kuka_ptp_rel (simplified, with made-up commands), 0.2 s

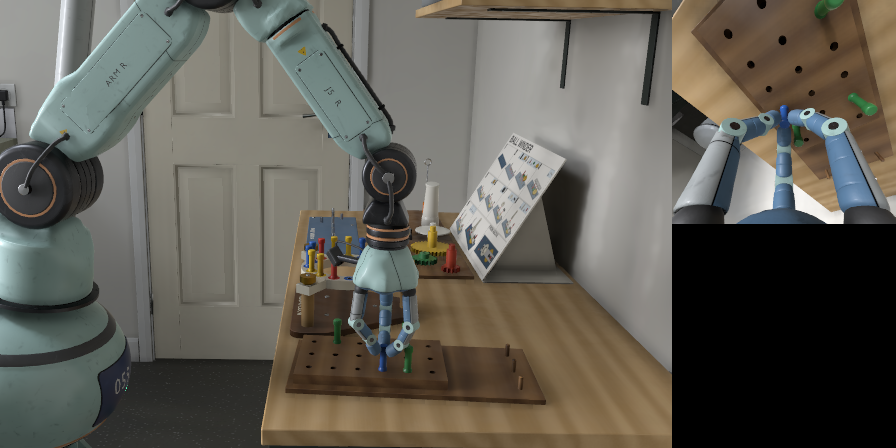R joints 6 26 109 2 36 -30, 446 -53 64, 0 0 -100, 93 38 0, 10, tips 0 -12 147, 12 7 147, -11 7 147. Torso joints 243. Base. Camera 350 -990 485, 2 97 -25, 100 -2 2

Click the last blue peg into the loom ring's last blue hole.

PTP_REL {A1 0.00, A2 -0.28, A3 0.06, A4 -0.01, A5 0.21, A6 0.01}
GRIP(0.0)
SET_thumb({thumb_x 0.0, thumb_y 0.6, thumb_z -0.7})
SET_index({index_x -1.9, index_y -1.0, index_z 0.1})
SET_middle({middle_x 1.3, middle_y -1.0, middle_z -1.5})
